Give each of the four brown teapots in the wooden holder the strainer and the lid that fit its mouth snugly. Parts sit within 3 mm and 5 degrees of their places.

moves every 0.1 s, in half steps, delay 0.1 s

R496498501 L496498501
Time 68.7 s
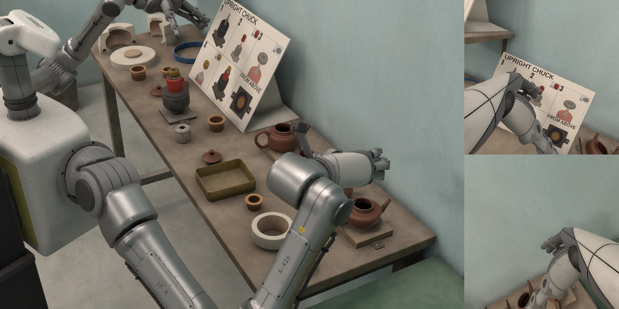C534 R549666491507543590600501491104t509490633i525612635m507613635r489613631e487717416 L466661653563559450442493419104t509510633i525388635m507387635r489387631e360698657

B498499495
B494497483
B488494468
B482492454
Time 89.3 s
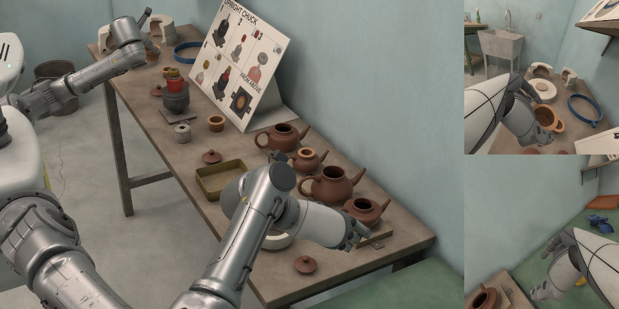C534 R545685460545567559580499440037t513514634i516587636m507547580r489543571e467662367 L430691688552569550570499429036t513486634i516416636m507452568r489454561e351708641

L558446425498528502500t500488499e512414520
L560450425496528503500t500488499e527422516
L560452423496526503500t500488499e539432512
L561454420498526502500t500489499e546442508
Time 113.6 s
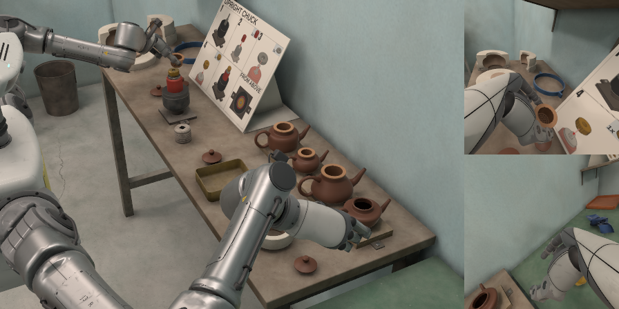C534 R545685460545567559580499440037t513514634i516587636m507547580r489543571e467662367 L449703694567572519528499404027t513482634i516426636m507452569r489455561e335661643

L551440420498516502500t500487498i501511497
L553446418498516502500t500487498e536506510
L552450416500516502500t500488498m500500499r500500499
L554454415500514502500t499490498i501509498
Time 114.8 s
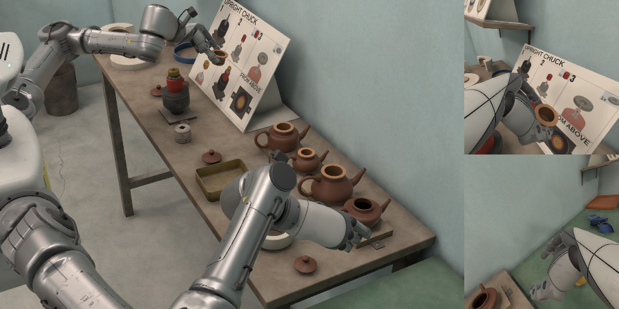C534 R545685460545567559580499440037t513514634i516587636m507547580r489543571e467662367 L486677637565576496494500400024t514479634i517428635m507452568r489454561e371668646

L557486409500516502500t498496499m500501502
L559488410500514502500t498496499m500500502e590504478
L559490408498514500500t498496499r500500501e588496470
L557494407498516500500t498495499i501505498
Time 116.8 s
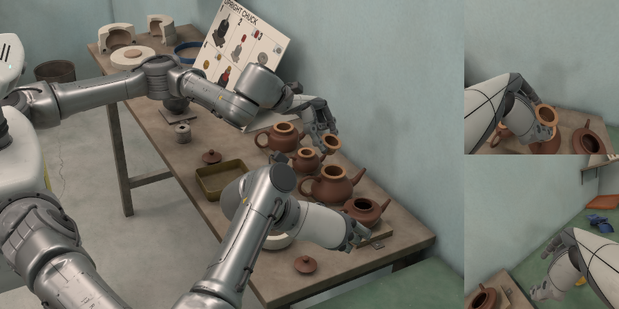C534 R546685460545567559580499440037t513514634i516587636m507547580r489543571e467662367 L551688534546582465441498419023t514479634i516429635m507451568r489454560e448671593

L553538418500514498500t498488498
L550540426500514500500t498488498
L544538436500512500500t498488498
L530528452t497488498e515506436
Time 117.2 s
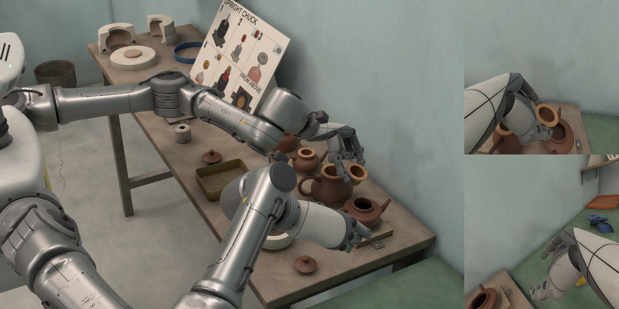C534 R546685459545567559580500440037t513514634i516587636m507547580r489543571e467662367 L563696516540583460432498426023t514479634i516429635m507451568r489454560e455673574

L519518470t497488498
L508508488t497488498
Lt497490498i502509498
Lt496491498i501508498
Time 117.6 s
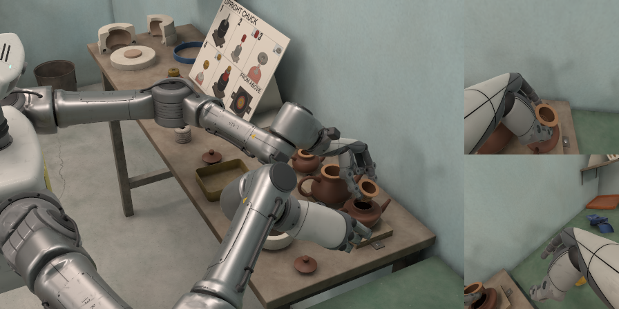C534 R545685459545567559580500440037t513514634i516587636m507547580r489543571e467662367 L567700509540582460431498427023t514479634i517429635m507451568r489454560e457674564

Lt498495499i501505499m500500501r500500501
Lt498495499m500501502r500501502
Lt498495499m500501503r500501503
L494496503t498494499i500505499m500501503
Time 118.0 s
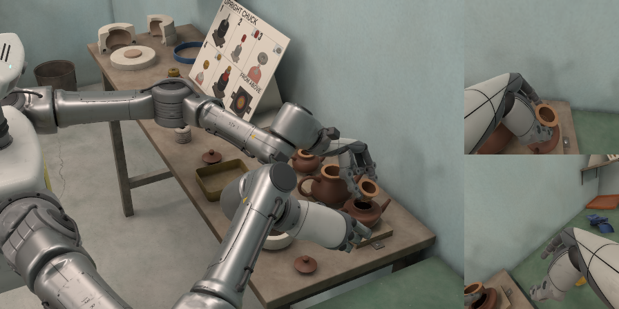C534 R546685459545567559580500440037t513514634i516587636m507547580r489543571e467662367 L567701510540582460431498427023t514480634i517429635m507452569r489454562e457674565

Lt498494499
L494498503t498494499
Lt498494499m500500501
Lt498494499r500500501
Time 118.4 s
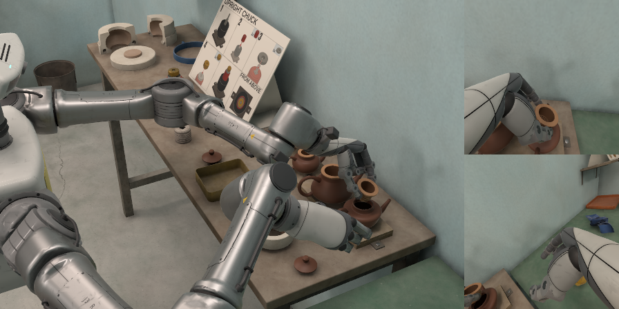C534 R546685459545567559580500440037t513514634i516587636m507547580r489543571e467662367 L566701510540582460431498427023t514479634i516429635m507453571r489455563e457674565

Lt498494499
L496500503495500495500t498494499
L495508505489500486500t498494499
L493516507484500480500t498494499
L492518503482502479500t498494499
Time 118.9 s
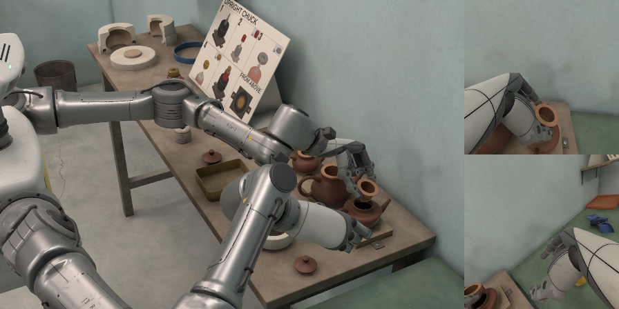C534 R545685459545567559580500440037t513514634i516587636m507547580r489543571e467662367 L566701510544579457432499427023t514479634i516429635m507453572r489454564e456677568

L492512503487502482500t497493499i501507499r500500499
L494508501492500491500t497491499i501508499m500499499r500500498
L496504501t497493499i501507499m500499498
L498506500t498495499i501505499m500500499
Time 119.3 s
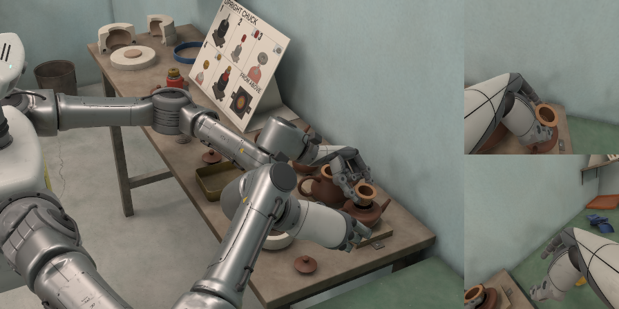C534 R546685460545567559580500440037t513514634i516587636m507547580r489543571e467662367 L566704511553569450431500428023t514479634i517429636m507453572r489454563e454686574

L498506500t498495499r500500501
L498504500t498494499m500500501
L498502500t498494499m500500501
L500502498t498494499
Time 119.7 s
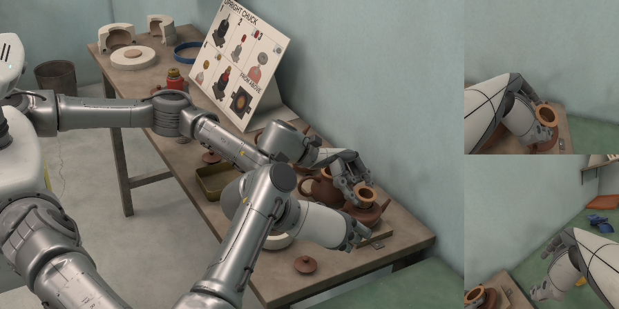C534 R546685460545567559580500440037t513514634i516587636m507547580r489543571e467662367 L566706510553568450431500427023t514480634i517429636m507452571r489454563e454687574

L500502498500500498500t498494499m500500501
L496502501497500496500t498494499
L492504503495500493500t498494500
L493506505490500490500t498494500e492522514
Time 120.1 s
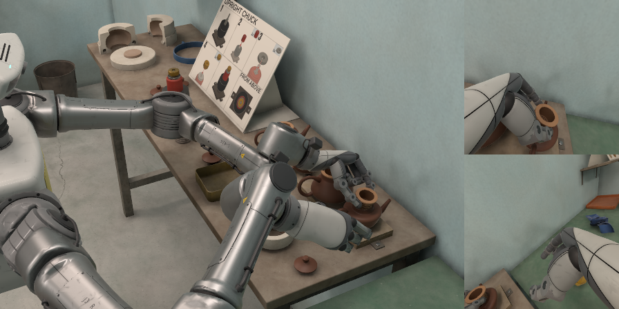C534 R546685459545567559580500440037t513514634i516587636m507547580r489543571e467662367 L566707510553567449431500427023t514480634i517429636m507452572r489454563e454688574

L493506505490500490500t498494499
L494506503492500491500t498494499r500501501
L494506503t498494499
Lt498494499
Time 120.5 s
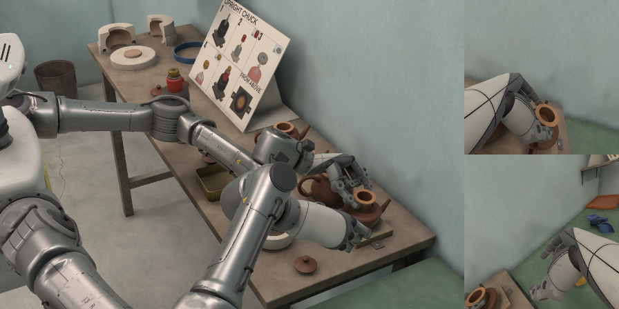C534 R546685460545567559580500440037t513514634i516587636m507547580r489543571e467662367 L566708511558560445431500427023t514479634i517429636m507452572r489455564e452693577

Lt498494499
L498498500t498494499
Lt498494499
Lt499497499i500503499
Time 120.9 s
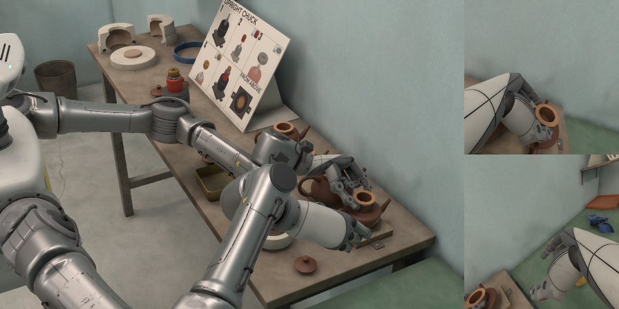C534 R545685459545567559580500440037t513514634i516587636m507547580r489543571e467662367 L566709511558560445431500427023t514479634i517429636m507452572r489455564e452694577

Lt500501500i500501500
Li500499500
Lt500501500
Lt500501500i500499500
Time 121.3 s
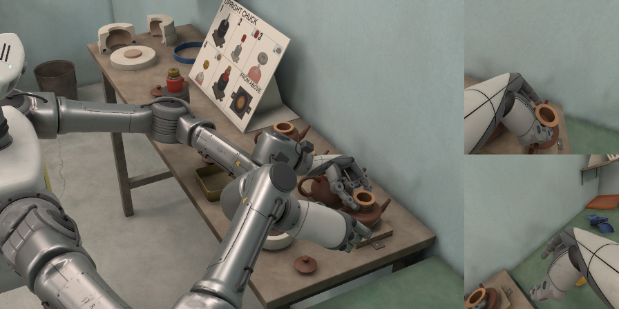C534 R546685460545567559580500440037t513514634i516587636m507547580r489543571e467662367 L566709511558560445431500427025t513481634i517428636m507452572r489455564e452694577

Lt500501500i500498500
Lt499505500i500495500
Lt499509500i500489500m500500502r500501503
Lt498511500i500486500m500501506r500501505
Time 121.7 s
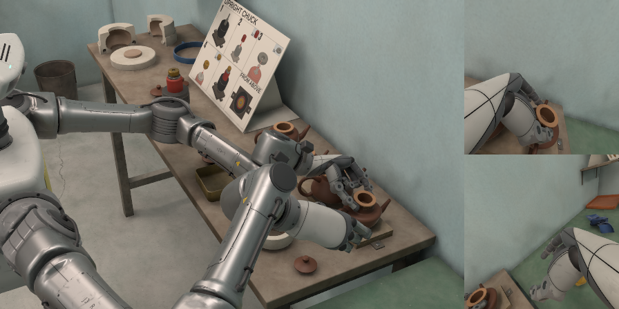C534 R546685460545567559580500440037t513514634i516587636m507547580r489543571e467662367 L566709511558560445431500427028t513482634i517425636m507452572r489455564e452694577

Lt499510500i500486500r500501505
Lt499504500m499500505r500500504
Lm499500503
Lt500498500
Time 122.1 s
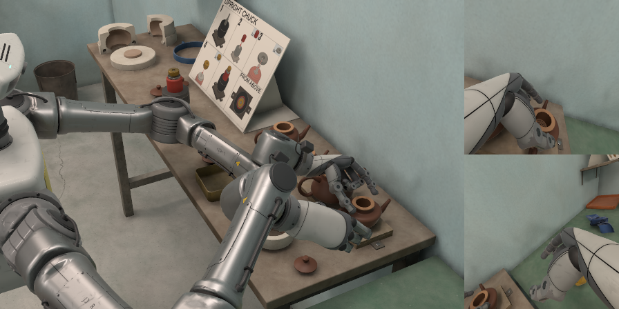C534 R546685459545567559580500440037t513514634i516587636m507547580r489543571e467662367 L566709511558560445431500427047t511494634i517409636m507453578r489457570e452694577

Lt500497500i499500500m500500501
Lt500497500
hold
hold
Lt500499500
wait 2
L493482505t500499500i500502500
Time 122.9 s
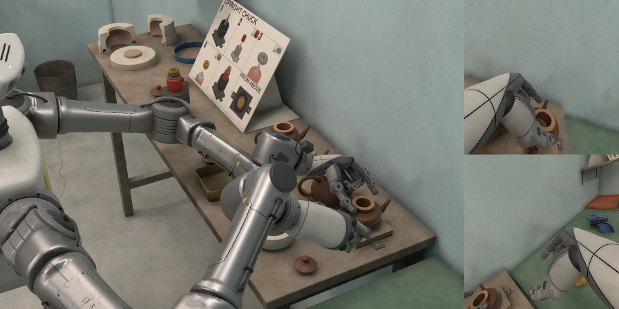C534 R546685459545567559580500440037t513514634i516587636m507547580r489543571e467662367 L566709511558560445431500427044t512490634i516408636m506453580r489456571e452694577

L486468513t501495500i501505500
L468458526500502500500t501492500i500508500
L451456543500504500500t501491500i500510500e480482562
L433466560502508502500t502491500i500510500e468486583
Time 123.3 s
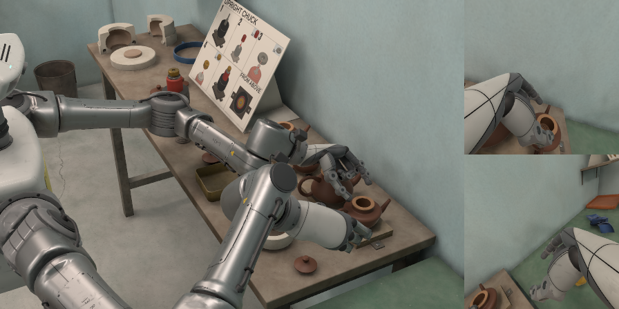C534 R546685459545567559580500440037t513514634i516587636m507547580r489543571e467662367 L561702515558560444431500428035t513485634i516414636m506453580r489456571e451692582

L423478572505510503500t501493500i500505499e454492595
L418490575505512503500t499503500i500504499e442498599
L416496576505514503500t500499500i501508499m500500499r500500499e436498597
L416502576505514503500t500501500i500501500m500500501r500500501e431496591
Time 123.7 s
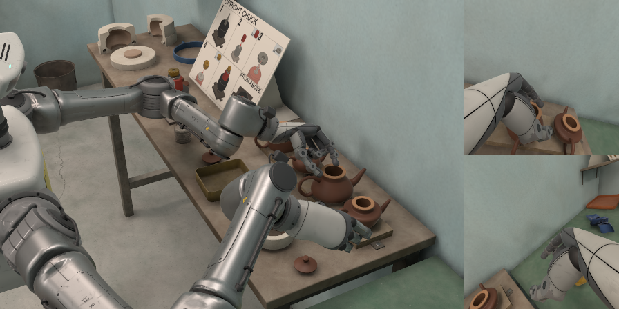C534 R545685460545567559580500440037t513514634i516587636m507547580r489543571e467662367 L545698530553562443426502433026t514480634i516422635m507453580r489456571e441690602

L416504576505512503500i500499500m500500501e426492586
L416508576505512503500t501495500i500502500m500499500r500501500e417492584
L416510576505514503500t500498500i499499500m500499500r500501500e410490579
L416512576505514505500t500498500i499500500m500500499r500500499e405486573
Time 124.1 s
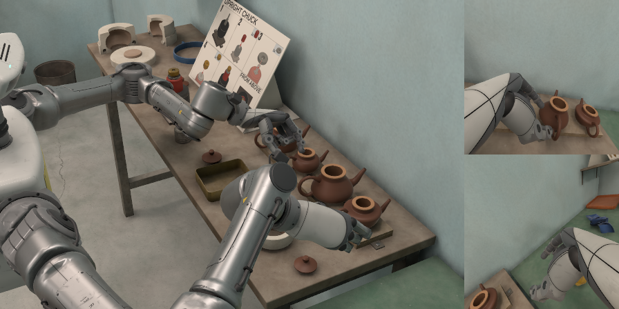C534 R545685460545567559580500440037t513514634i516587636m507547580r489543571e466662367 L527700547548565441420503440022t514477634i517425635m507453580r489457571e424689622

L416512576505514505500t500499500i499498500m500500501r500499500e402484566
L416514576505514503500e395480561
L416516576505512503500e392476554
L416518576503512504500e388470546
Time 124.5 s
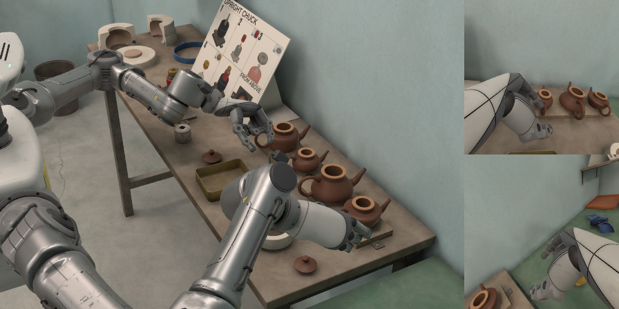C534 R545685460545567559580500440037t513514634i516587636m507547580r489543571e466662367 L509703563541568439415504447022t514476634i516423635m507453580r489456571e403686637

L415520574503514504500e387460538
L416520576505514503500
L418520575505512503500
L419524571505512503500
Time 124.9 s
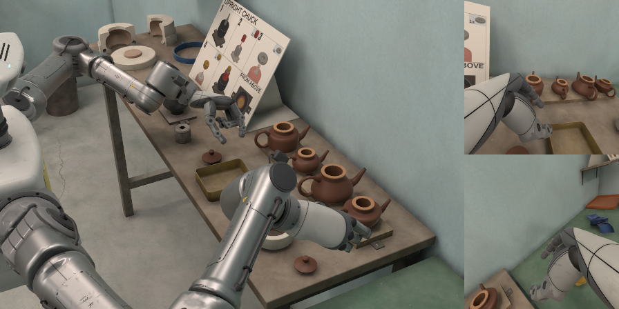C534 R545685460545567559580500440037t513514634i516587636m507547580r489543571e466662367 L491707579534571438411504455022t514476634i516423635m507453581r489456571e377678645

L424524566505512503500
L438522553
L456520536
L475512519500502502500
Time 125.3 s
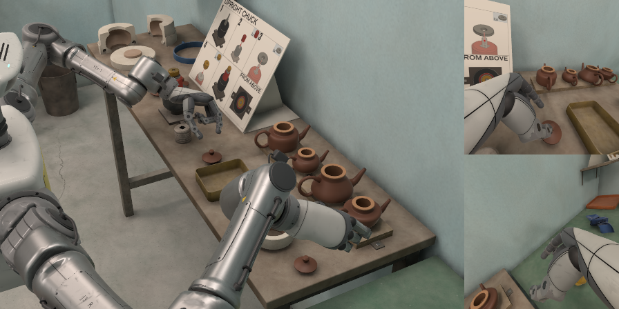C534 R545685460545567559580500440037t513514634i516587636m507547580r489543571e466662367 L476712592529573438408504461022t514476634i516423635m507453581r489456571e357669647

hold
hold
hold
hold
hold
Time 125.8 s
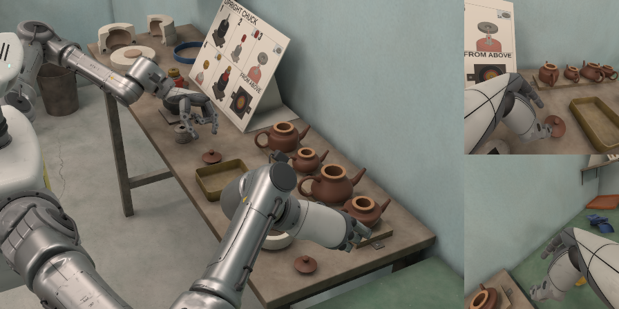C534 R546685460545567559580500440037t513514634i516587636m507547580r489543571e467662367 L474714594528573438408503462022t514476634i516423635m507453581r489456571e353667646

L498500498
L500500498
hold
hold
hold
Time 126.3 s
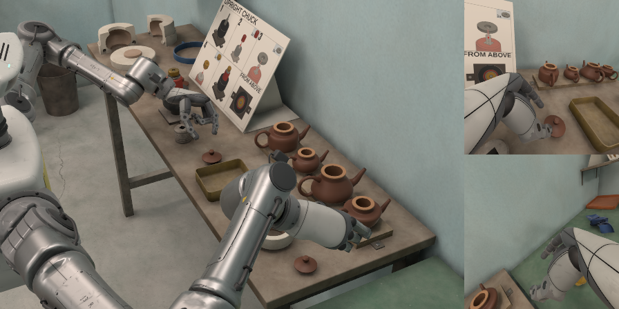C534 R545685460545567559580499440037t513514634i516587636m507547580r489543571e467662367 L474714593528573438408503462022t514476634i516423635m507453581r489456571e354668646

L504510487t501496500i500503500
L510524474t501495500i500504500
L513532469t501495500i500504500
L513532469t501496500i500504500
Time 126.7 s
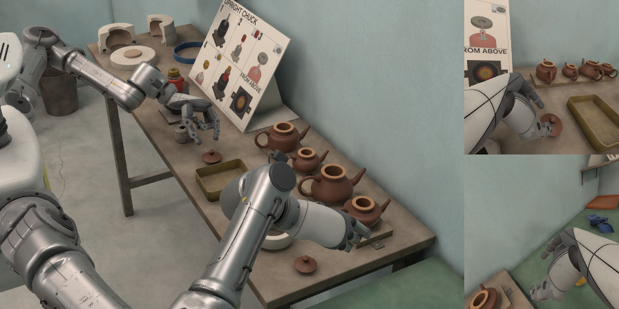C534 R545685460545567559580499440037t513514634i516587636m507547580r489543571e467662367 L476717590528573438408503462017t515472634i516426635m507453581r489456571e356671647

L510526474t501496500i500504500
L507518483i500504500
L503510491t501496500i500504500
Li500504500
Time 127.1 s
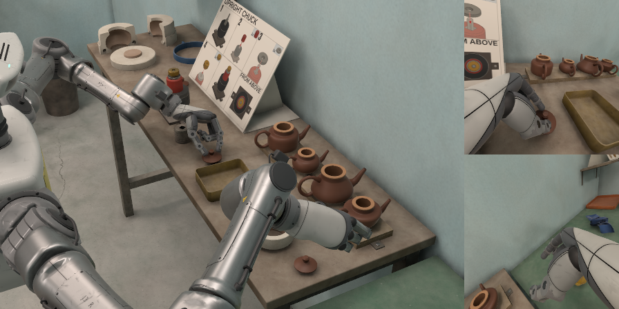C534 R545685460545567559580499440037t513514634i516587636m507547580r489543571e467662367 L478723585528573438408503462010t516468634i517430635m507453581r489456571e361680647

Lt500496500i500504500
Lt500496500i500505500
Lt501496500i501505500
Lt501495500i500500499
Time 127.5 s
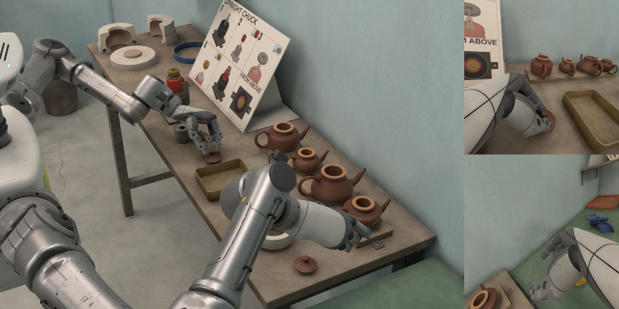C534 R545685460545567559580499440037t513514634i516587636m507547580r489543571e467662367 L478723585528573438408503462005t516465634i517434636m507453581r489456571e361681647

Lt501495500i500499500
Lt500497499i500505499m500501499
Lt500494498i501511498m500501497r500500498
Lt501491496i503516495m500500496r500500497
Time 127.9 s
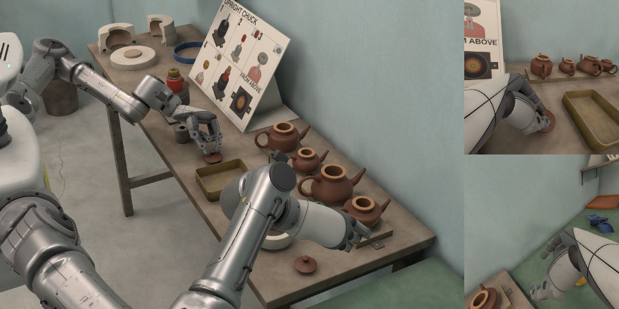C534 R545685460545567559580499440037t513514634i516587636m507547580r489543571e467662367 L478723585528573438408503462003t516462635i517434636m507453580r489456571e361680647

Lt501489496m500500496r500500497
Lt501488496i502513496m500500497r500500497
L498496500t501488497i501510497m500500497r500500497
L506480501t501487496i501512496m500500497r500500497e512482500
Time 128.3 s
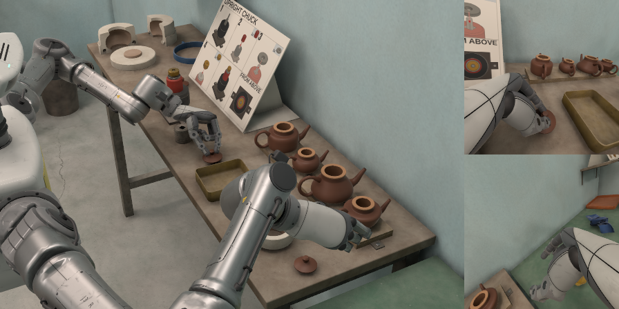C534 R545685460545567559580500440037t513514634i516587636m507547580r489543571e467662367 L479723585528573438408503462002t516463634i517437636m507453576r489456567e361680647

L517458505500498500500t501491498i501508498m500500497r500500497e519468503
L534440508502490502500t501492498i501507498m500500497r500499497e535472500
L549430512505480503500t501494498i501506498m500500497e549474500
L559424514507476503500t501492498i501507498r500499499
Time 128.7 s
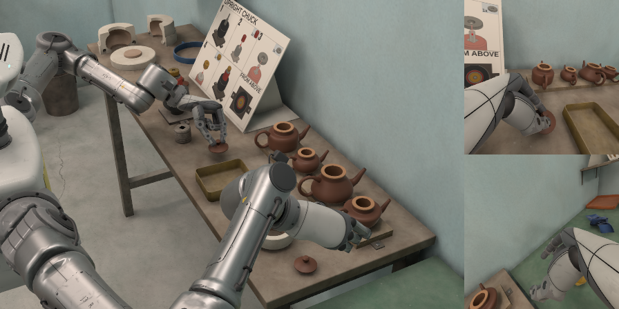C534 R546685460545567559580499440037t513514634i516587636m507547580r489543571e467662367 L485713586531574440410502457002t516463635i517437636m507453572r489455563e365676647

L563432513507474505500t501491497i501508497
L571432512507472505500t501490497i501509497m500499499r500499499
L577440511507472503500t501489497i502511497m500499498r500499498
L585454509509472503500t501488496i502511496
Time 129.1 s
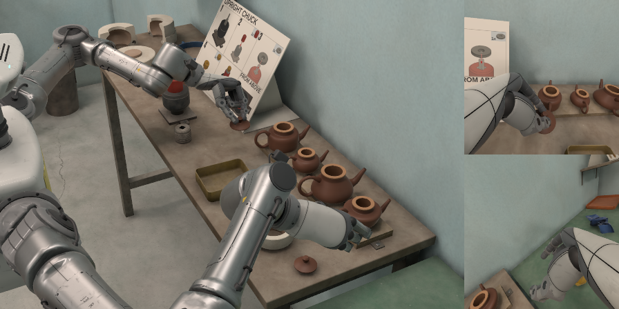C534 R545685460545567559580499440037t513514634i516587636m507547580r489543571e467662367 L500699590539578450420501440003t516463634i517437636m507452570r489454562e380670645

L589468507509472505500t501487496i502512496m500500498e604492468
L586488503507474503500t501487496e601496460
L579506498506478501500t501488496e588506460
L558520496504486501500t501488496r500499499
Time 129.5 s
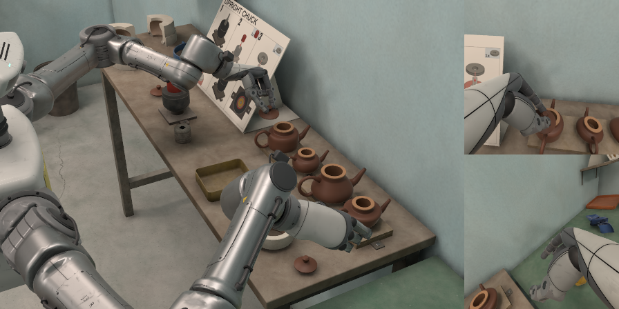C534 R546685460545567559580500440037t513514634i516587636m507547580r489543571e467662367 L520694591544581462433502426002t516463634i517437636m507452568r489454561e401668638

L538522497t501488496
L516514499t501487496
L502504502t501489497i502510497
Lt501490497i501509497
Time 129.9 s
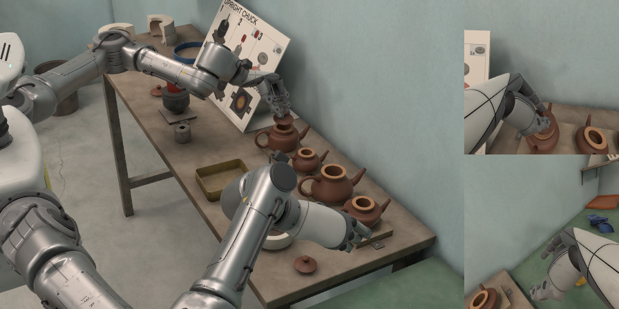C534 R546685460545567559580500440037t513514634i516587636m507547580r489543571e466662367 L527698591545582465436502424002t516463634i517437636m507452568r489453560e410671634

Lt501494499i501505499m500500501r500501501
L498500500m500500502r500501502
L498508502498498500500m500501503r500501503
L499514504494498503500i501507498r500501503
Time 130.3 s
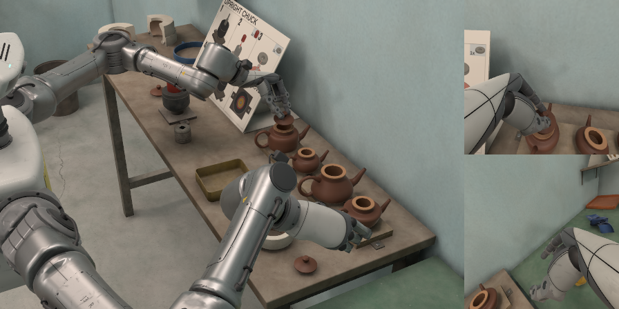C534 R545685459545567559580500440037t513514634i516587636m507547580r489543571e466662367 L527698591545582465436503423003t516463635i517436636m507452569r489454561e410671634

L498516502
L498514500
L498510500
L500508500
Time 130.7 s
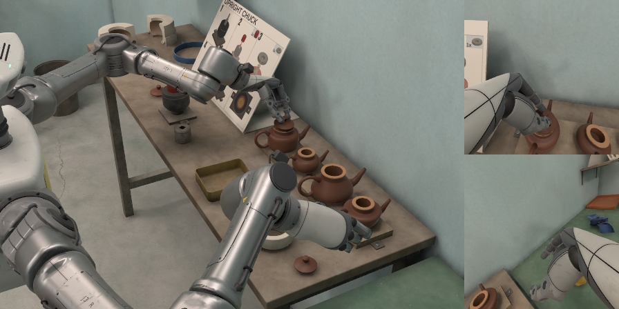C534 R546685460545567559580500440037t513514634i516587636m507547580r489543571e466662367 L528702591545582463436500423003t516463635i518436636m507453571r489455564e411673633

L498506500495500495500
L494504503490500490500
L491506506489500486500
L491508506489502486500
